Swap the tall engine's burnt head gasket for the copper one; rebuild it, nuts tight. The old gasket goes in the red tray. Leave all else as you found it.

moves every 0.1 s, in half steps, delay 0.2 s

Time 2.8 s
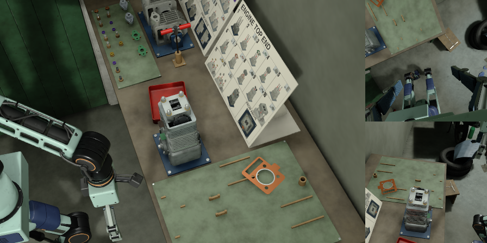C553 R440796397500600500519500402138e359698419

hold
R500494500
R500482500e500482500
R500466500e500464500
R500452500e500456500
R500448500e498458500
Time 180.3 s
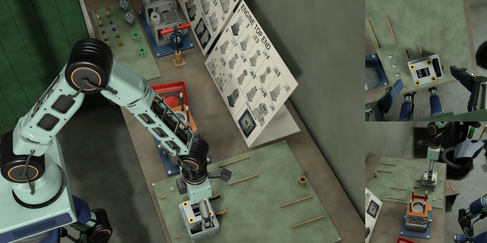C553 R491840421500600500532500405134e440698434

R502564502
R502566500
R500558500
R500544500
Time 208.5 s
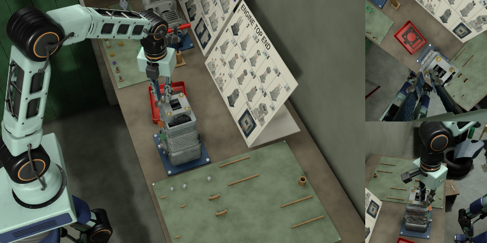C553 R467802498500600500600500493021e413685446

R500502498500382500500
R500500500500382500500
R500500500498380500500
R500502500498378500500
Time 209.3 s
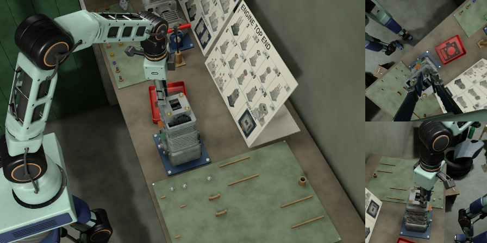C553 R467802498500600500494500600021e418686440

hold
hold
hold
hold
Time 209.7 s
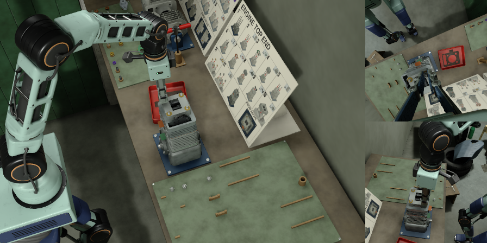C553 R467802498500600500480500598012e418686440

hold
hold
R500500500500550500500
R500500500500600500500
R500500500500620500500
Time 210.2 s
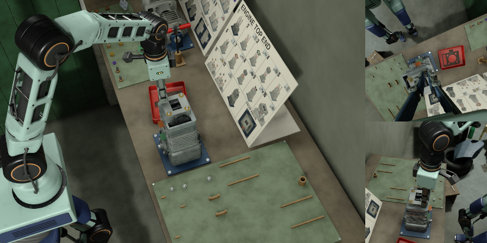C553 R467802498500600500485500599012e417686441

R500500500500620500500
R500500500500620500500
R500500500502618500500
R500500500502620500500
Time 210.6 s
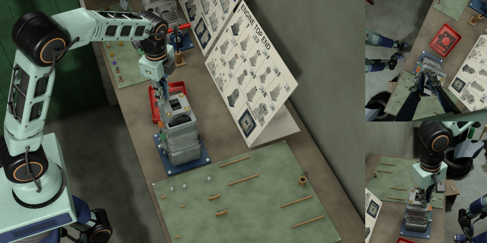C553 R467802498500600500566500575012e415685444

R500500500500618500500
R500500500500620500500
R500500500500620500500
R500500500500620500500
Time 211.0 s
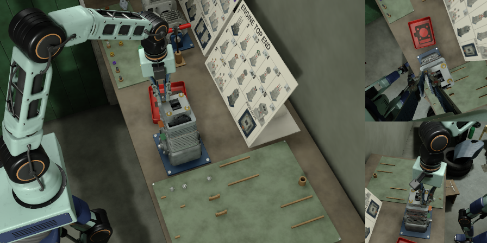C553 R467802498500600500600500494012e412685446

R500500500500618500500
R498500500500620500500
R498500500500620500500
R498500502502620500500
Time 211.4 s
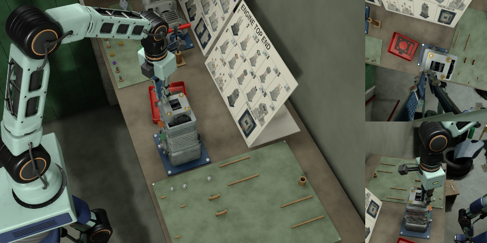C553 R467802498500600500558500419012e410685449

R498500502500620500500
R498500502500620500500
R498500502500620500500
R498500502502620500500
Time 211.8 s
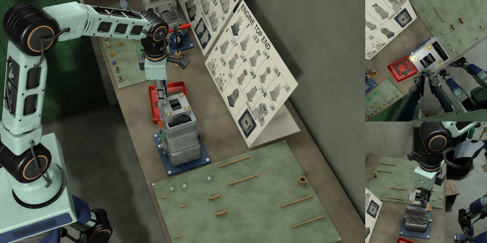C553 R467802498500600500472500404012e408685452

R498500502502622500500e482502517
R498500502500620500500
R498500502500618500500
R498500502500602500500
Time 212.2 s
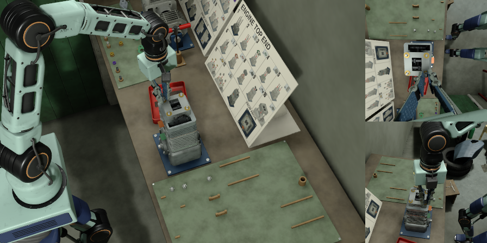C553 R467802498500600500407500463012e405686455

R498500502500582500510
R498500502500546500509
R498500502500516500500
hold
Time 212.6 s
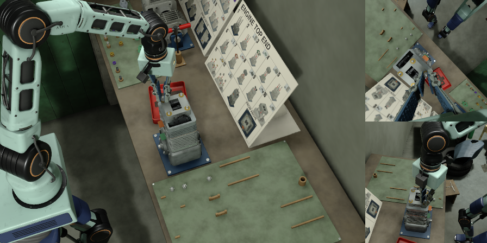C553 R467802498500600500404500530017e403686457

R500500500500500500500
R500500500
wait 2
R500500500500450500500
R500500500500400500500
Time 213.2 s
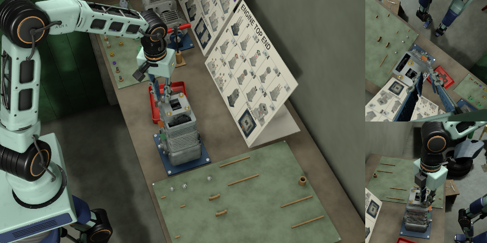C553 R467802498500600500405500533021e403686457

R502500498500382500500
R502500498500380500500
R500500500500378500500
R500500500500380500500
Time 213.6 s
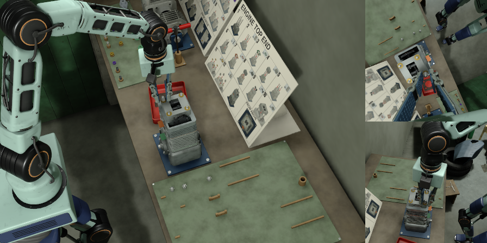C553 R467802498500600500407500464021e406686454

R500500500500382500500
R500500500500382500500
R500500500500380500500
R500500500500382500500
